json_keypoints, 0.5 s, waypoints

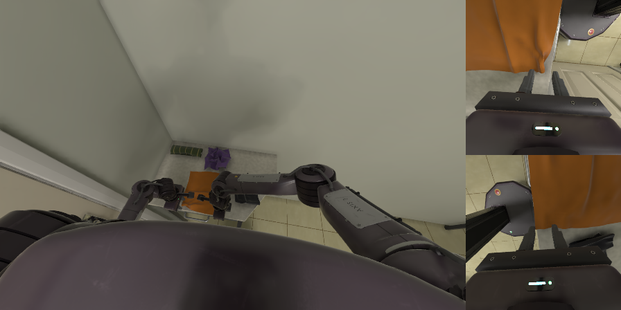R 293 94 846, 0 3 -100, 100 0 0, 34. L 297 303 847, 0 -2 -100, -100 1 0, 36. Base. Head 9 57. Camera 123 14 1637, 53 8 -84, 15 -99 0
{"right": {"points": [292.9, 90.4, 966.1, 266.1, 94.3, 846.1, 319.9, 94.1, 846.1]}, "left": {"points": [297.4, 305.3, 967.2, 269.2, 303.6, 847.3, 325.4, 303.2, 847.2]}, "base": [0.0, 0.0, 0.000], "head": [0.152, 0.998]}

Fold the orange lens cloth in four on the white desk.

{"right": {"points": [296.2, 78.0, 966.1, 269.3, 82.9, 846.2, 323.1, 80.5, 846.2]}, "left": {"points": [309.6, 292.3, 967.2, 281.0, 291.6, 847.3, 337.1, 288.9, 847.1]}, "base": [0.0, 0.0, 0.036]}
